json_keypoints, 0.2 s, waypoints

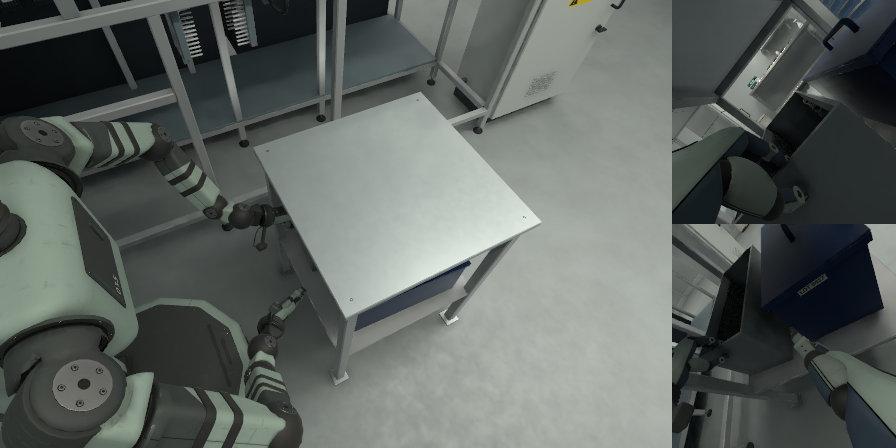R 385 39 181, 4 99 -13, 78 -12 -62, 25, tips 46 87 63, 22 120 81, 4 129 86, -14 122 82. L 536 203 155, 44 -4 -90, -90 6 -44, 9, tips 13 -26 104, 17 -47 106, 4 -48 105, -11 -48 103. Camera 296 -414 1172, 27 47 -84, 89 -46 3
{"right": {"points": [380.1, -80.0, 196.6, 368.0, 41.5, 194.8, 402.8, 36.3, 167.2], "thumb": [46.5, 87.4, 62.6], "index": [22.3, 120.4, 81.0], "middle": [3.7, 128.9, 85.8], "ring": [-14.4, 122.4, 81.5]}, "left": {"points": [483.1, 208.0, 263.0, 522.8, 204.1, 148.9, 548.6, 202.3, 161.5], "thumb": [13.1, -26.3, 104.2], "index": [17.5, -47.5, 105.6], "middle": [3.8, -48.1, 105.4], "ring": [-10.7, -48.4, 102.6]}}

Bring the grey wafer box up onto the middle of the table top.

{"right": {"points": [380.1, -79.9, 196.6, 367.9, 41.5, 194.8, 402.9, 36.3, 167.0], "thumb": [46.4, 86.8, 62.4], "index": [23.0, 121.2, 80.7], "middle": [3.8, 129.0, 85.7], "ring": [-14.5, 123.3, 80.8]}, "left": {"points": [483.0, 207.9, 262.9, 526.5, 203.8, 150.7, 544.4, 202.6, 159.5], "thumb": [12.1, -30.0, 104.2], "index": [17.5, -43.2, 105.5], "middle": [3.8, -43.1, 105.4], "ring": [-10.7, -45.3, 102.1]}}
